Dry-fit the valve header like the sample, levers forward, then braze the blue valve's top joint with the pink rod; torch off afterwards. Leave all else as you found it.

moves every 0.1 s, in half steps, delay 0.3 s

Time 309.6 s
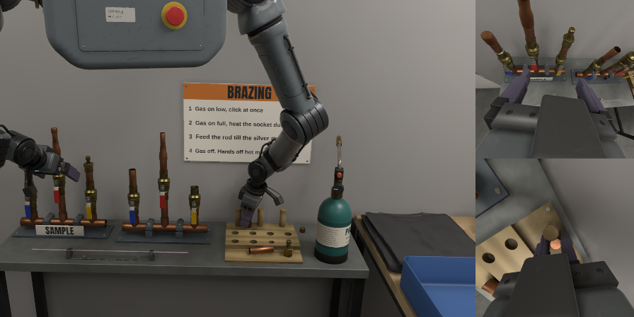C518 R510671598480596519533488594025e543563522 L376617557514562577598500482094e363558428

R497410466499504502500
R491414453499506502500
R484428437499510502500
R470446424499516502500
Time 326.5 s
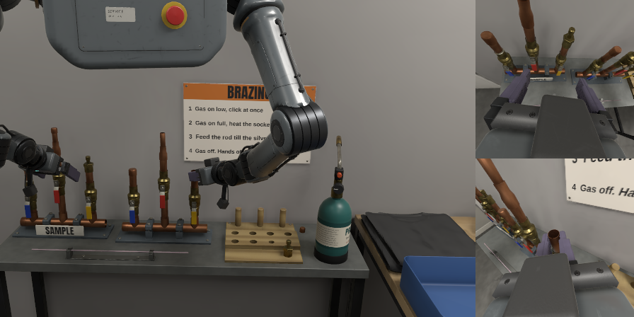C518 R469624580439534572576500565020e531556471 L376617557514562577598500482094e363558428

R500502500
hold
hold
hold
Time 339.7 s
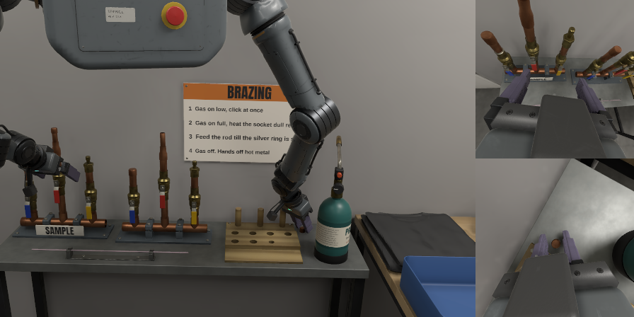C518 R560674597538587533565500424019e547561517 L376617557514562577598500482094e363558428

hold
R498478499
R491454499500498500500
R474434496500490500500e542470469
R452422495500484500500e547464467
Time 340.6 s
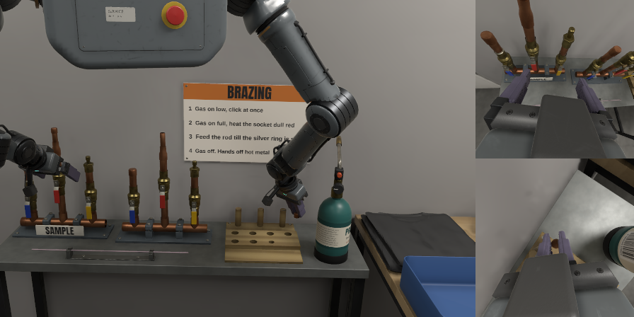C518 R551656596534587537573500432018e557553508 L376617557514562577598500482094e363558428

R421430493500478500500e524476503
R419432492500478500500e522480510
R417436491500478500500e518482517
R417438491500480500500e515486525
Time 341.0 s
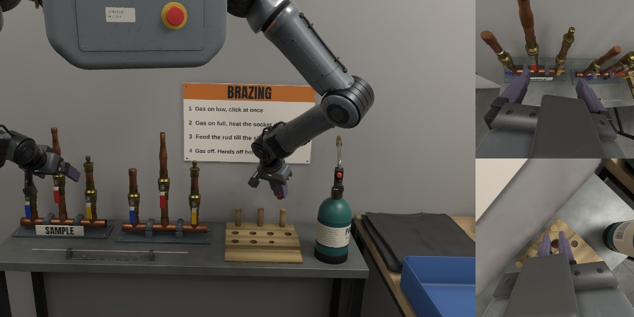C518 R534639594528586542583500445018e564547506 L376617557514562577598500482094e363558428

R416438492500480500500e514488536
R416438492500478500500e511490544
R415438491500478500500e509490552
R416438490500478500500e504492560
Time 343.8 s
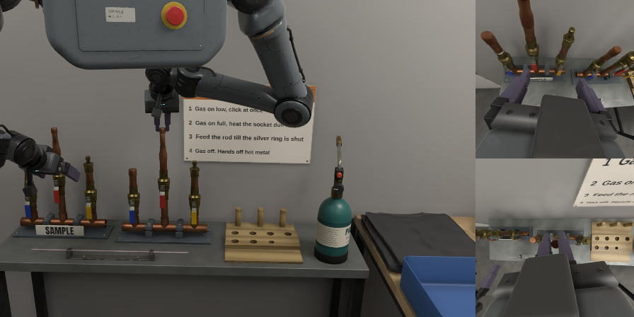C518 R445588583491586550598500518018e538559547 L376617557514562577598500482094e363558428

R508532495
R508532495496500495500
hold
hold
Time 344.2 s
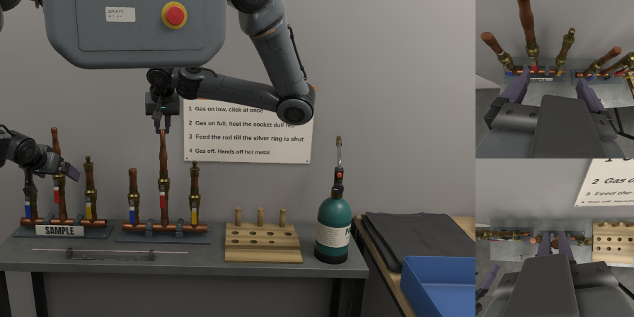C518 R445589583489586551598501518018e539558548 L376617557514562577598500482094e363558428

hold
R505528496504500498500
R505524496511500497500
R504522498516500500500
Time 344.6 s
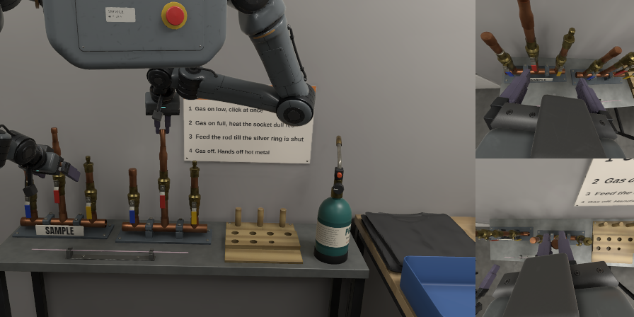C518 R445589583490586550598501518018e539559547 L376617557514562577598500482094e363558428

R505518496518500501500
R505514499521500501500
R504510498521500501500
R503506499521500501500
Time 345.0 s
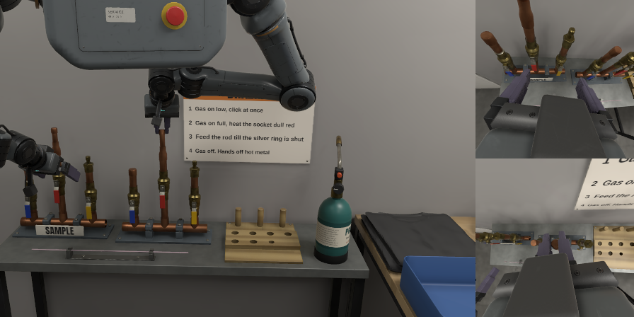C518 R445589583488579560598501518018e540548564 L376617557514562577598500482094e363558428

R503504499520500502500
R501502498514500504500
R501504498511500502500
R500508500
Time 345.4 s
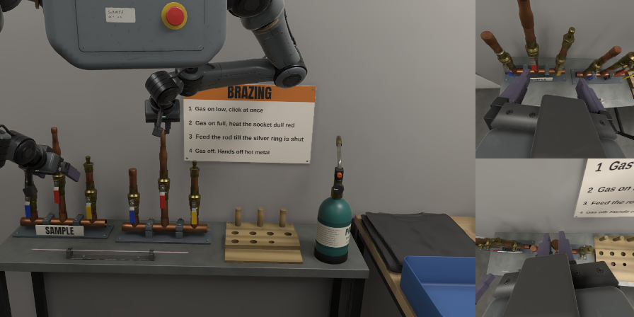C518 R445589583487567573598499519018e533537579 L376617557514562577598500482094e363558428

R500512500
R503518499
R504520498496500500500
R502516497
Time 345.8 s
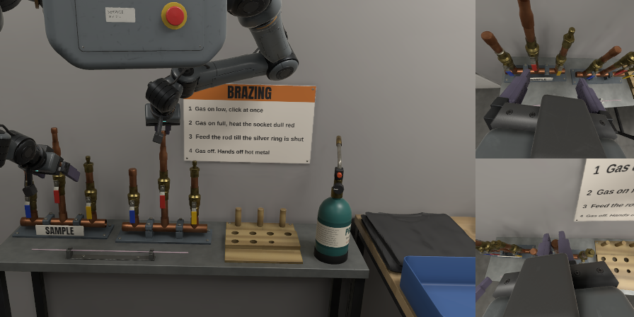C518 R445590583486563576598499519018e529534582 L376617557514562577598500482094e363558428

hold
R503516495
hold
hold
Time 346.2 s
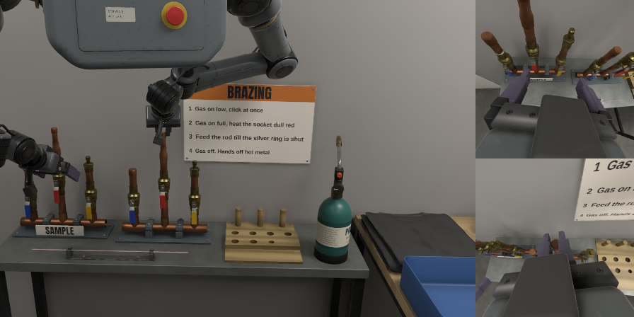C518 R445590583486563576598500518018e528534583 L376617557514562577598500482094e363558428

R505520496
R505526499
R505530499493498496500
R506532497
R508532495
R508532495493500496500
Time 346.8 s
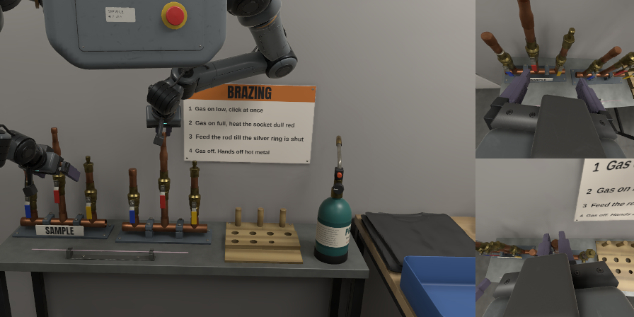C518 R445591584485563576598500518018e528533583 L376617557514562577598500482094e363558428

hold
hold
R502524489496498495500
R497516485499498495500
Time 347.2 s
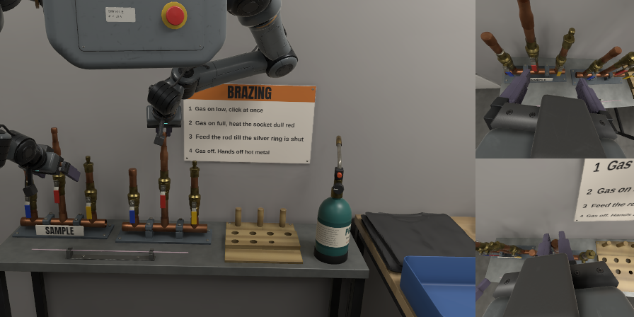C518 R446591584486563576598501518018e529533583 L376617557514562577598500482094e363558428

R494510483500500496500
R492504486502500497513
R496504491
hold
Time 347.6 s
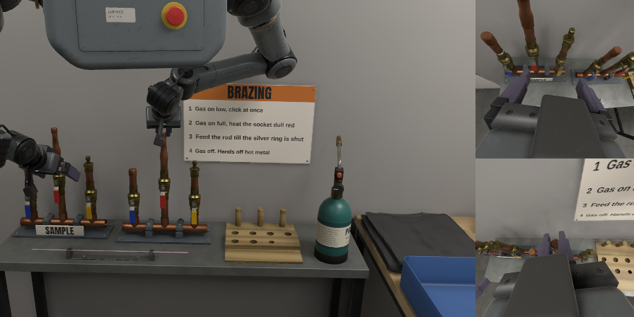C518 R445591582486562577598499518018e527535583 L376617557514562577598500482094e363558428

hold
hold
hold
R500494500 L500496500
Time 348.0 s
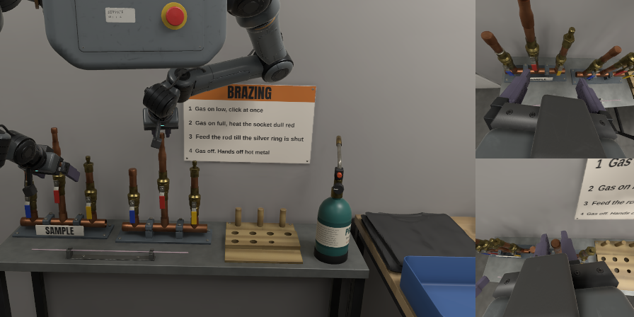C518 R444591581487562578598498518031e525536582 L376617557514562577598500482094e363558428

R500482500e500482500 L500484500e500482500
R500466500e497464501 L500468500e502464501
R497456501e499456502 L499456502e500456500
R499454502e503460499 L500454500e498458499
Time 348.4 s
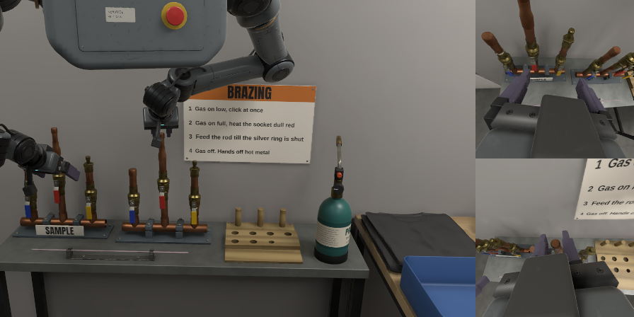C518 R445589581487562577598497518031e526535582 L376615557514562577598500482094e363557428

R500456500e503460499 L500458500e498460499
R501468498e496460502 L500470500e502462501
R500486500e494472503 L500484500e503476502
Re496490502
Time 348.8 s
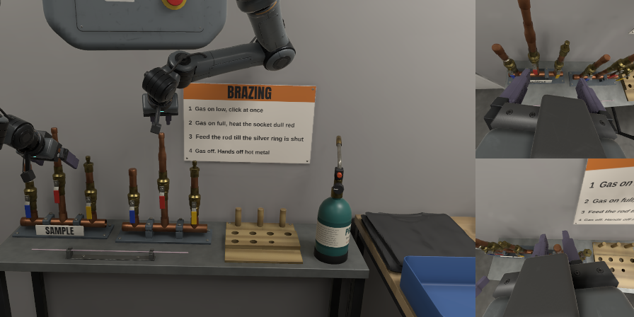C518 R444579581487562577598498518031e526525582 L376605557514562577598500482094e363547428

hold
hold
hold
hold
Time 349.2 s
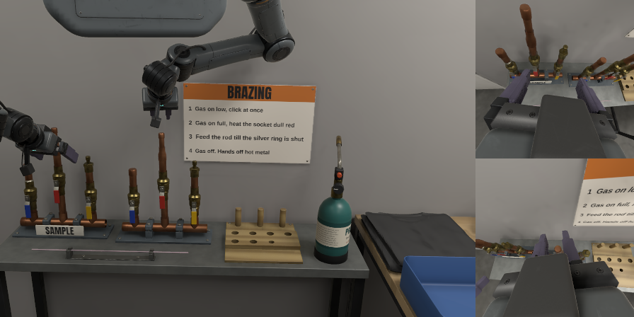C518 R444577581487562577598498519031e525522582 L376603557514562577598500482094e363544428

B500501494
B500503481
B500505466
B501508453
B501510443
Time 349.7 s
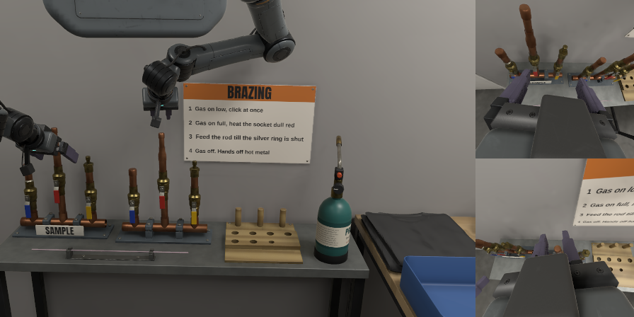C518 R446577581488562577598498517031e527522580 L377603558515562577598500481094e361544430

B501511435
B501511431
B501511431
B501510434
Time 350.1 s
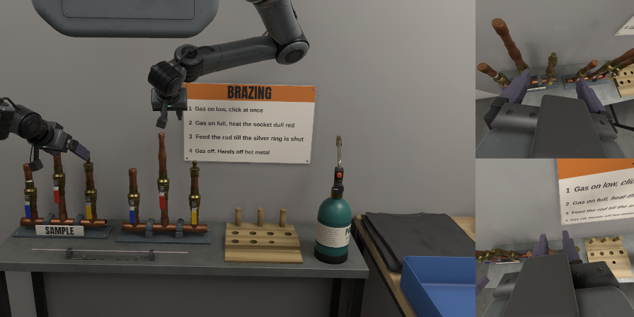C518 R457577579500562578600498502031e539522565 L385603567527562574594500466094e350544445

B500509440
B500508450
B500506463
B501504477
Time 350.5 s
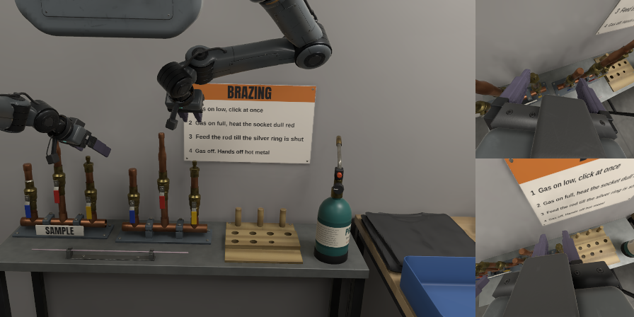C518 R472577574516562577598498481031e549522544 L399603577542562567585500447094e340544464

hold
hold
hold
hold
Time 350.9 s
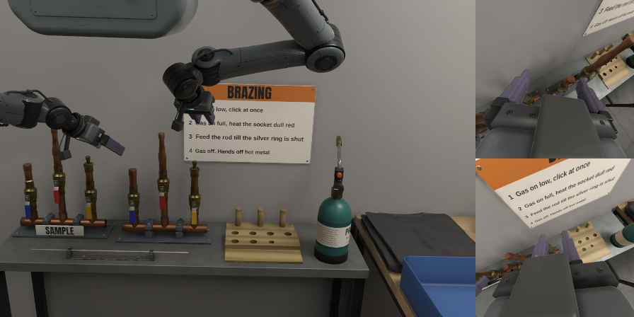C518 R479577571524562575596498471031e552522535 L407603581548562562579500439094e337544473

hold
hold
hold
R497502501497500501500
R495506501496500502500
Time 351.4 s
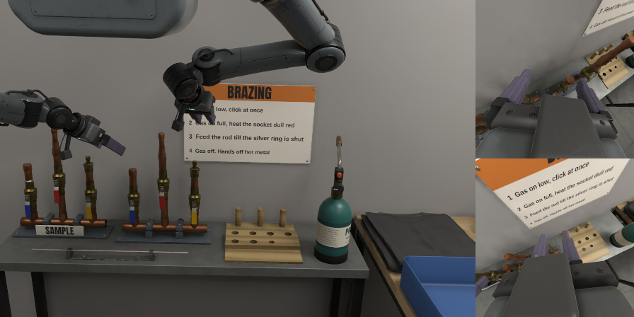C518 R479577571524562575596498471031e552522535 L407603581548562562579500439094e337544472

R494508503495498504500e502512485
R494510506492498505500e503518479
R494514506491498504500e504520474
R493516508488498505500e503522472
